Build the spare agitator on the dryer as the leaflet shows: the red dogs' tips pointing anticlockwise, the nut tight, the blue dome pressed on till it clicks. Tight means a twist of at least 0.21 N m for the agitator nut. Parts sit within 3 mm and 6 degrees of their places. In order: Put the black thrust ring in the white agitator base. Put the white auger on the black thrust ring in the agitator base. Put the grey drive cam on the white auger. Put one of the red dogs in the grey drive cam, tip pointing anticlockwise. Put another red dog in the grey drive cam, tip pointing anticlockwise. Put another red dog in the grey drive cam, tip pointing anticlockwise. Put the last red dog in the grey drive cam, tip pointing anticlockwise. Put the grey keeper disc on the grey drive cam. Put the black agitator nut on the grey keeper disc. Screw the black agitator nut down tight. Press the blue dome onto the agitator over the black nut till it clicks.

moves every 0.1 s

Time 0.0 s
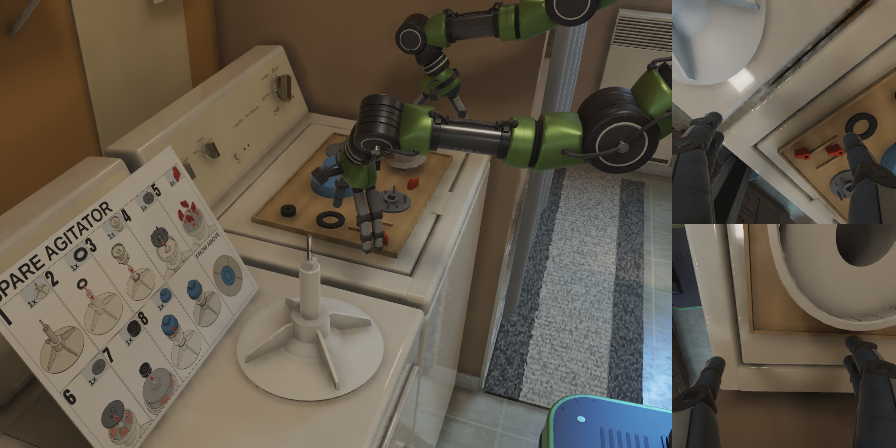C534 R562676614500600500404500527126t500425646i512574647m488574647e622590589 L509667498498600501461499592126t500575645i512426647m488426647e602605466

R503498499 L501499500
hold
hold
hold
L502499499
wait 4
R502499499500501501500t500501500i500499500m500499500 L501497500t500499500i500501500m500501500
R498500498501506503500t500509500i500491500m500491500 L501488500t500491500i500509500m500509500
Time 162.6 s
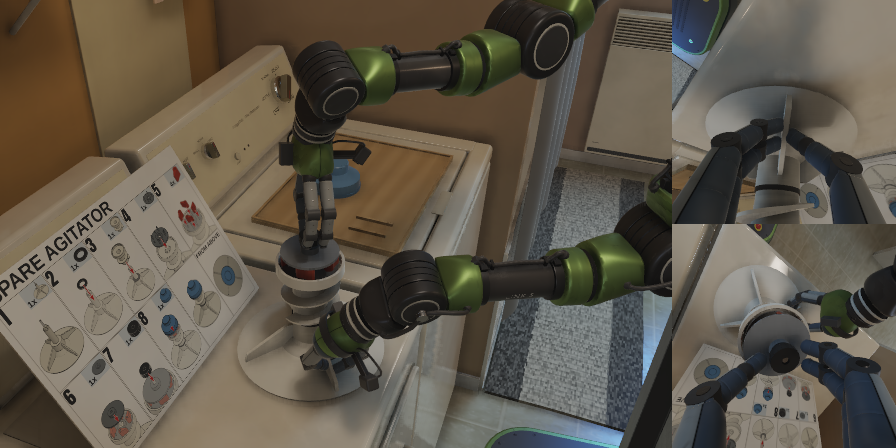C534 R490638447501596472539474412037t500473646i512526647m488526647e571579491 L498684428482589542408500461000t500509645i512493646m488492646e609628426

R500499500506435504500
R500498500506435504500
R501498500506435504500
R501499500506435504500
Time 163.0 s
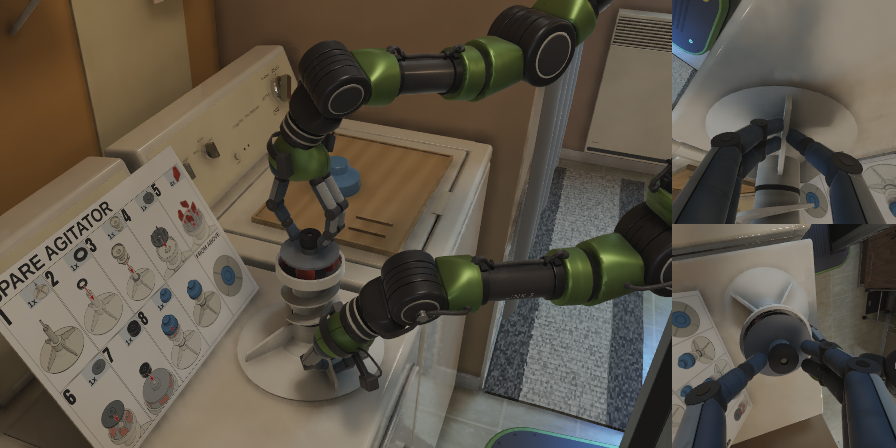C534 R490638446514598486591481464037t500473646i512526647m488526647e573583492 L498684428482589542408500461000t500509645i512493646m488492646e609628426

R501499499506436504500
R501499499505444504500
R501499499503455504500
R501499500502472502500
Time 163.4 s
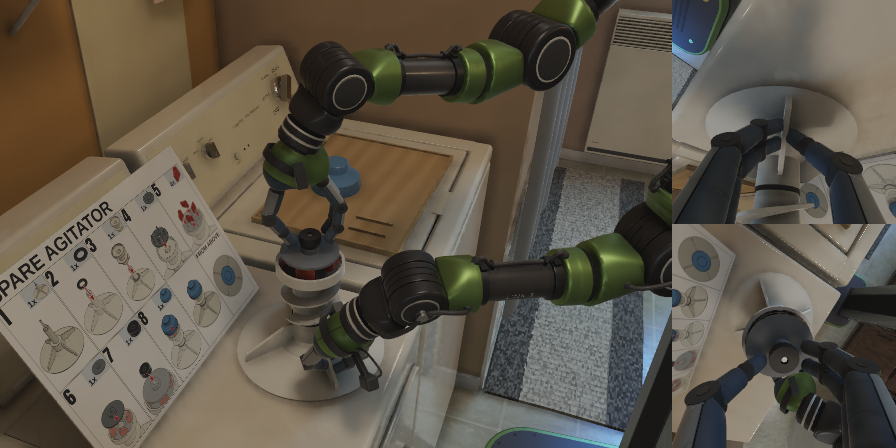C534 R490638446515599501596486525037t500473646i512526647m488526647e574585493 L498684428482589542408500461000t500509645i512493646m488492646e609628426

R502499501501486501500
hold
hold
hold
Rt500505500i500495500m500495500
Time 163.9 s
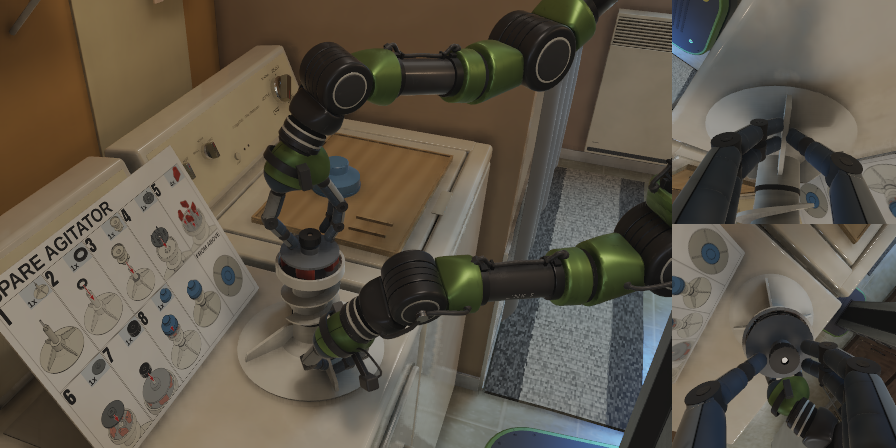C534 R490638446514599503594486532037t500473646i512526647m488526647e574585493 L498684428482589542408500461000t500509645i512493646m488492646e609628426

Ri500494500m500494500
Rt500506500i500494500m500494500
R502498502499501500500t500501500i500494500m500494500
Rt500503499i500498499m500498499
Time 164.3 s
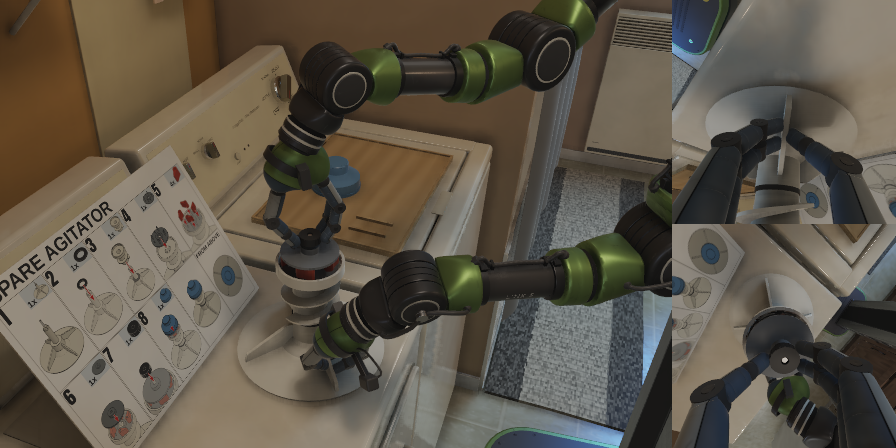C534 R490638446514599502594486532027t500476646i512520647m488520647e574585493 L498684428482589542408500461000t500509645i512493646m488492646e609628426

Rt500507497i500496498m500496498
R502499501500501500500t500512496i500494497m500494497
R502498501500502500500i500493498m500493498
R502498501499509500500t500511497i500493498m500493498
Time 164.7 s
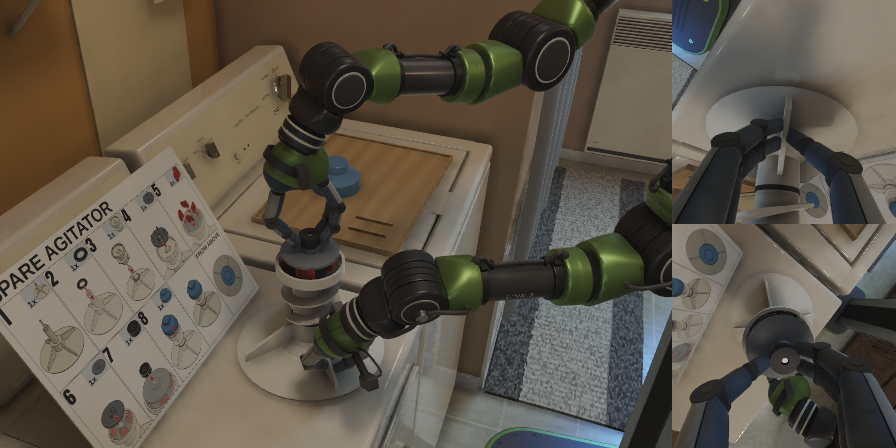C534 R490638446514599502594486530024t500478645i512519646m488519646e574585493 L498684428482589542408500461000t500509645i512493646m488492646e609628426

R502498502498518500500
R502498503497532499500
R503498503496544498500
R503498504495554497500
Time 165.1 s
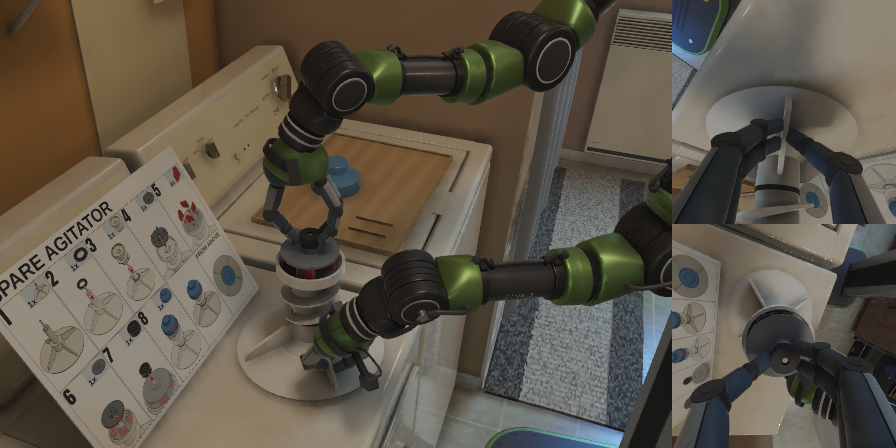C534 R490638446515599492598484491024t500478645i512519646m488519646e574585493 L498684428482589542408500461000t500509645i512493646m488492646e609628426

R503499504495561497500
R504499504495564496500
R504499503494565496500
R505499503494566497500
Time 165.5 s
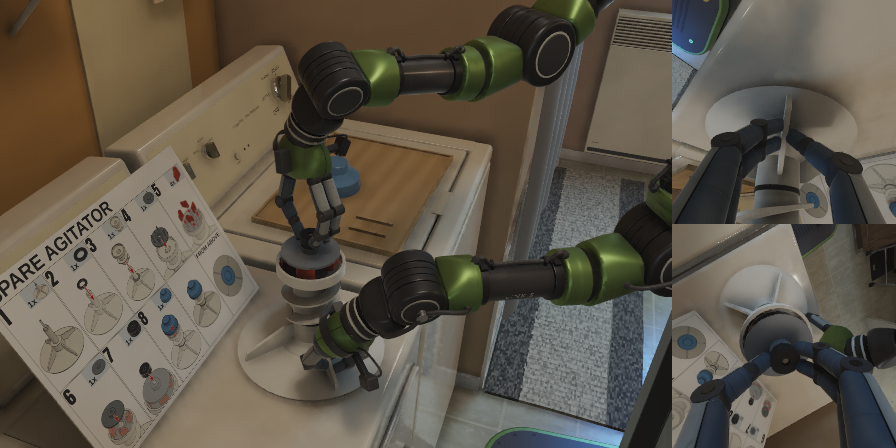C534 R490638447507597476564477427024t500479645i512519646m488520647e573582492 L498684428482589542408500461000t500509645i512493646m488492646e609628426

R505499503494566497500
R505499502495565496500
R505498501494565496500
R506498501494565496500t500509497m500491496
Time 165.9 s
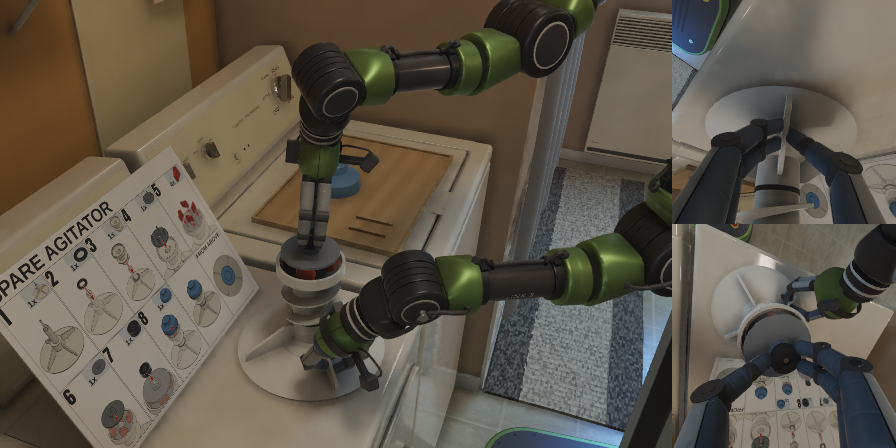C534 R490638447488595471493470405024t500479645i512520647m488520647e571579491 L498684428482589542408500461000t500509645i512493646m488492646e609628426

R506498500493565496500
R505498500493565496500
R504498499493565496500
R504498499493566496500
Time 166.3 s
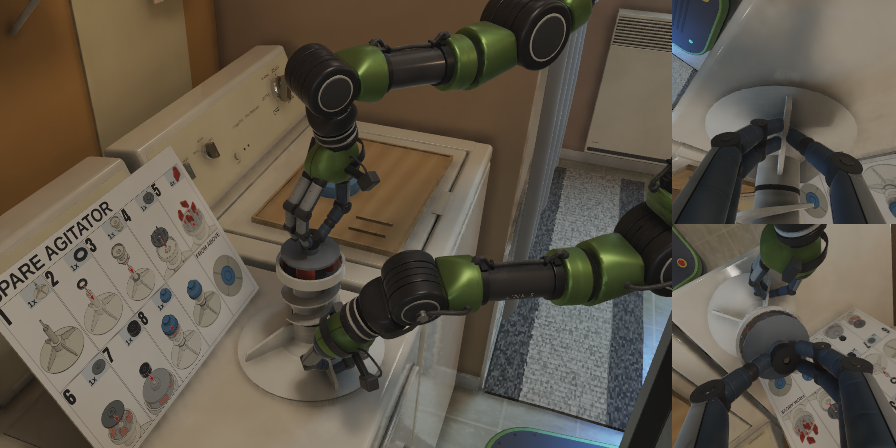C534 R491638447472594480427466441024t500479644i512520647m488521646e570576490 L498684428482589542408500461000t500509645i512493646m488492646e609628426

R504498499493566497500
R503499499493566497500
R502499499493565497500t500509498i500491497m500491498
R502499499493565496500
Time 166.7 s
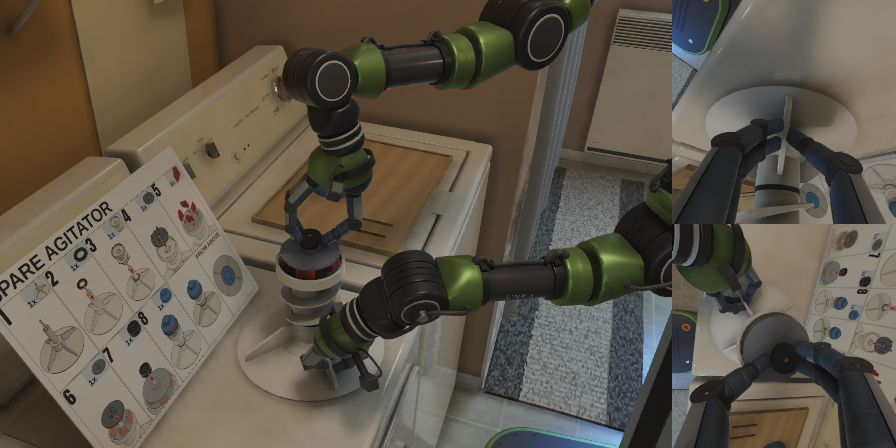C534 R491638446467594498406467513025t500479645i512520647m488520646e569576491 L498684428482589542408500461000t500510645i512493646m488493646e609628426

R502499499493565496500
R501499499493566497500
R501499500493566497500
R500499500493566497500
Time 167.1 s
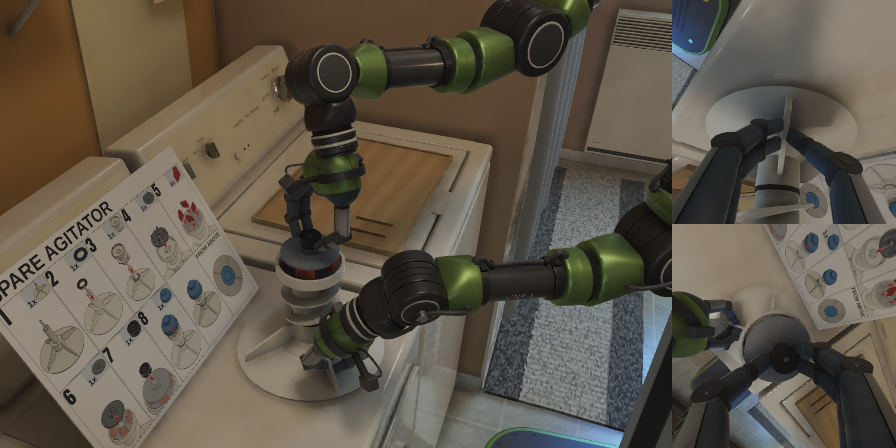C534 R491638446476596515443474578024t500479645i512520647m488520646e570579493 L498684428482589542408500461000t500509645i512493646m488492646e609628426

R500499500493565497500
R500499501494565497500
R500499501494565497500
R500499502494566497500
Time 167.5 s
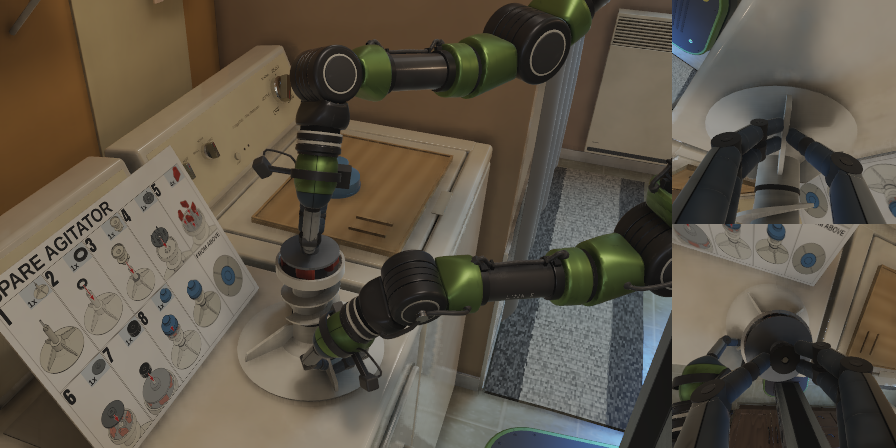C534 R490638446495598520515481597024t500478645i512519646m488519646e572582494 L498684428482589542408500461000t500509645i512493646m488492646e609628426

R500499502494564498500 Lt500475486i500522487
R500498502494556499500
R501499502495545499500
R501499502497529500500
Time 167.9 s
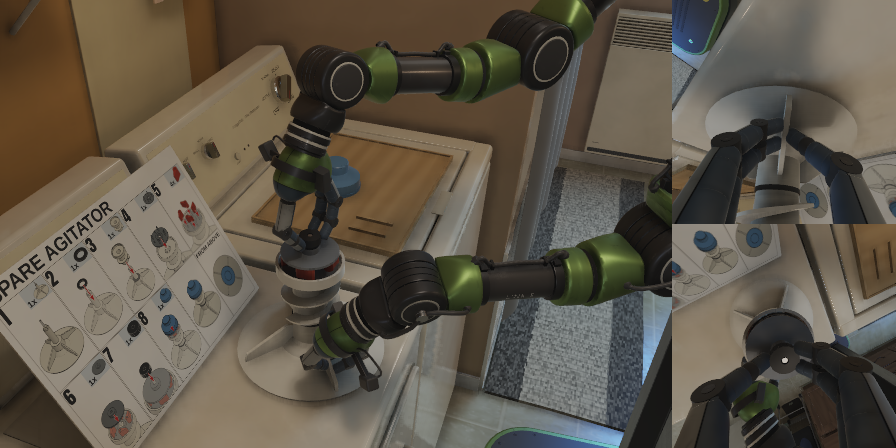C534 R490638446509599511570486570024t500478645i512519646m488518646e573585494 L498684428482589542408500461000t500509645i512493646m488492646e609628426

hold
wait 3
Rt500508497i500495498m500495498
Rt500503499i500498499m500498499
R502499501500499500500t500499500i500501500m500501500
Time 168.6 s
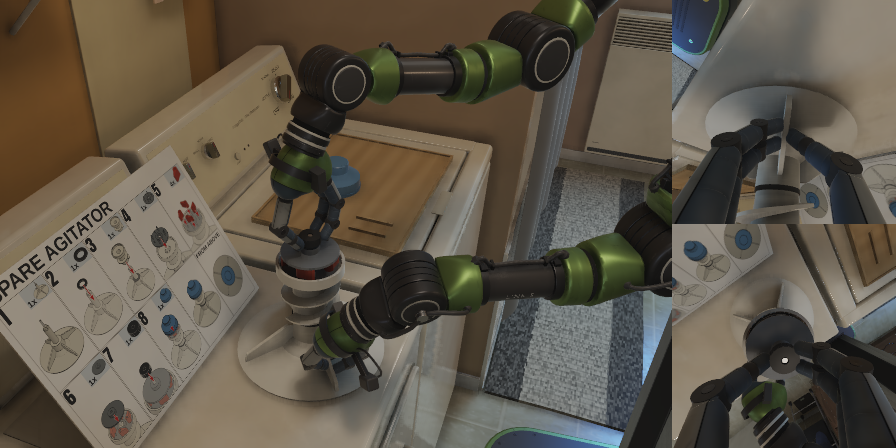C534 R490638446509599511575486564024t500478645i512519646m488519646e574585494 L498684428482589542408500461000t500509645i512493646m488492646e609628426

R502498501500498500500t500498500i500502500m500502500
R502498501501491501500t500497500i500503500m500503500
R503499500502481501500t500496500i500504500m500504500
R504499500503467502500t500496500i500505500m500505500
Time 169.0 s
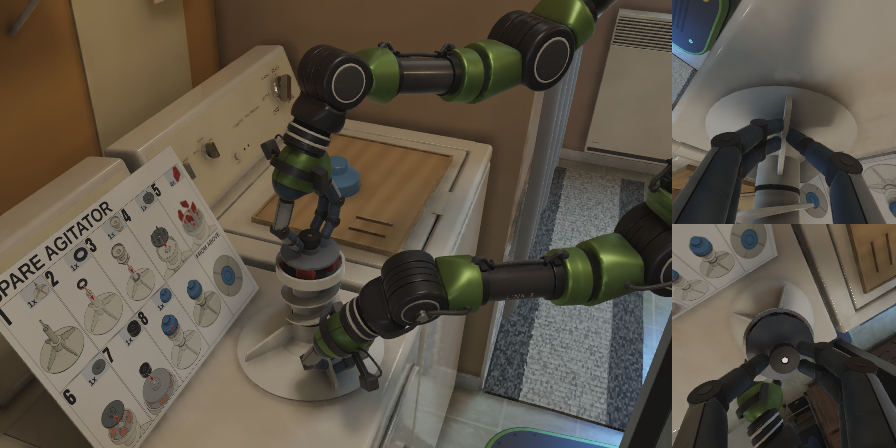C534 R490638446508599513569486571030t500475645i512522646m488522646e574585494 L498684428482589542408500461000t500509645i512493646m488492646e609628426

R504499500504456502500t500498500
R504499501505446503500m500503500
R504499500505440503500
R505499501505436503500
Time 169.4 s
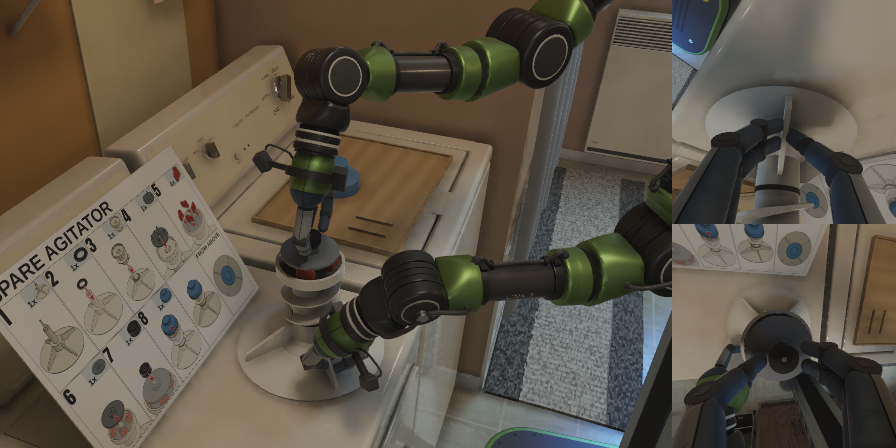C534 R490638446494598520517481597036t500473646i512526646m488526646e573584494 L498684428482589542408500461000t500509645i512493646m488492646e609628426

R505499501505435503500
R505499502506434503500
R504498502506434503500
R504498502506434503500
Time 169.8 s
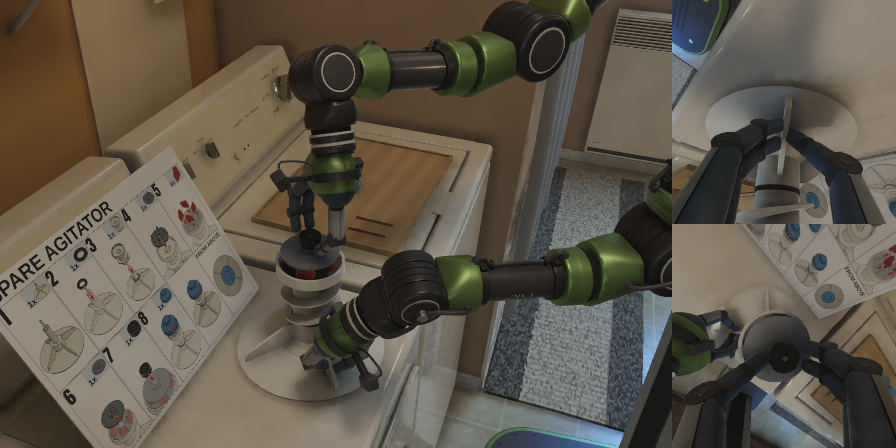C534 R491638446476596515445474579037t500473646i512526646m488526646e571581493 L498684428482589542408500461000t500509645i512493646m488492646e609628426

R504499502506435502500
R504499503506435502500
R504499504506435503500
R503499504506435503500
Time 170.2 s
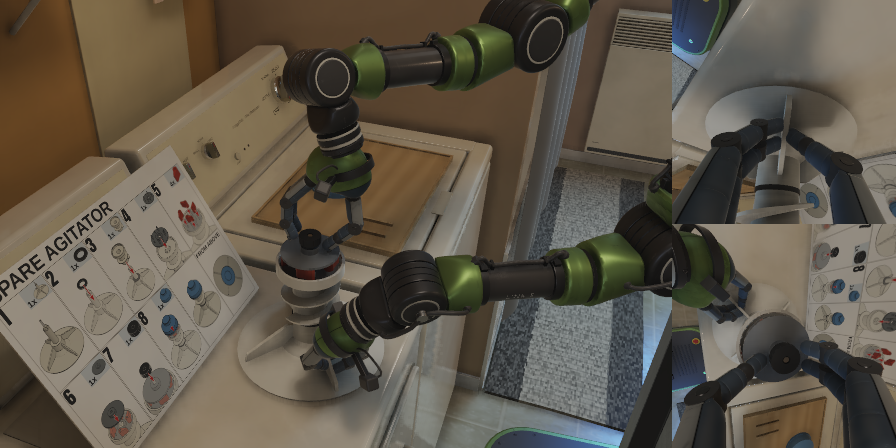C534 R491638446467594498407467515037t500473646i512526646m488526646e569577492 L498684428482589542408500461000t500509645i512493646m488492646e609628426

R503498504506435503500
R502498503507435503500
R502499503507434503500
R501499503507434503500
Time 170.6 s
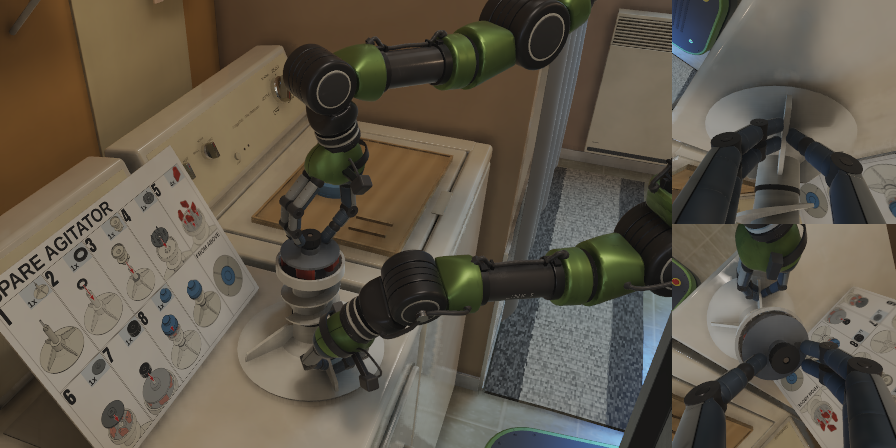C534 R491638447472594480426465443037t500473646i512526646m488526646e569576491 L498684428482589542408500461000t500509645i512493646m488492646e609628426

R501498503507434503500
R501498503507435503500
R501498503507435504500
R500499502506435504500
